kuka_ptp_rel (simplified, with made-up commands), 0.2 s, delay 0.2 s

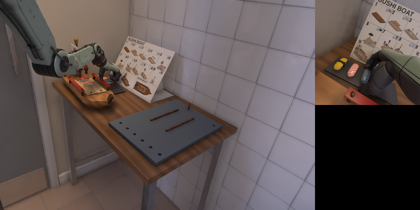R joints -59 24 66 -19 -52 50, 457 581 871, -4 24 -97, 94 34 5, 63, tips 20 15 149, 31 97 150, 8 98 150, -13 48 80. Torso joints 760. Base. Camera 230 -644 1372, 38 80 -46, 92 -37 10

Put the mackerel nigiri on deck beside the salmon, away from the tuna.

GRIP(49.4)
SET_thumb({thumb_x 0.1, thumb_y 1.8, thumb_z 0.0})
SET_index({index_x 0.0, index_y -3.2, index_z 0.0})
SET_middle({middle_x 0.0, middle_y -3.1, middle_z 0.0})
